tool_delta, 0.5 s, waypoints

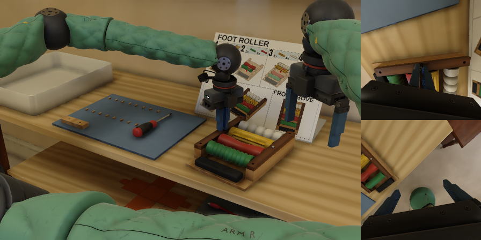R 258 362 703, 0 100 1, 47 1 -88, 110. L 124 543 1067, 0 100 0, 87 0 50, 8. Base. Camera 611, 0 44 90, 100 0 0

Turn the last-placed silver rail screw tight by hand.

R500500500 L500500500500500619492 B500500500
